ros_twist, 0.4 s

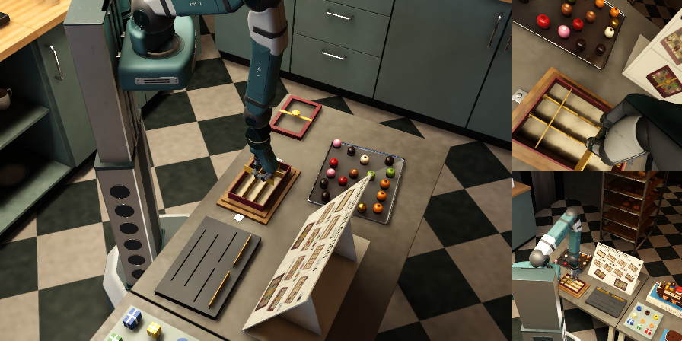R 321 -144 88, -38 37 -85, 63 -57 -53, 0, tips 18 50 121, 20 39 69, 4 47 119. Base. Camera 228 -1265 1231, 6 70 -71, 100 -6 2

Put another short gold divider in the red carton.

twist: {linear: {x: 0.026, y: 0.059, z: -0.021}, angular: {x: -0.01, y: 0.01, z: 0.32}}
gripper: {position: 0.000}
thumb: {thumb_x: 0.000, thumb_y: 0.000, thumb_z: 0.000}
index: {index_x: 0.000, index_y: 0.000, index_z: 0.000}
middle: {middle_x: 0.000, middle_y: 0.000, middle_z: 0.000}
cmd_vel: {linear: {x: 0.000, y: 0.000}, angular: {z: 0.000}}
